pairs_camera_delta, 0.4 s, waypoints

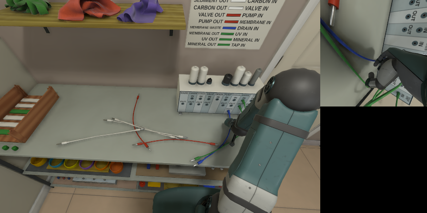R 447 130 844, 71 39 58, -38 -49 79, 14, tips 17 27 106, 17 67 108, 6 44 74. Base. Head 2 48. Camera 1559, 0 -67 -74

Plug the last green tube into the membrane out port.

position x=+24 y=+29 z=+2 rotation rx=+12.0 ry=+5.3 rz=+13.9 grip=+1 thumb thumb_x=+0 thumb_y=+1 thumb_z=+0 index index_x=+0 index_y=+0 index_z=+0 middle middle_x=+0 middle_y=+0 middle_z=+0 | base forward=+0 left=+0 turn_left=+0.0
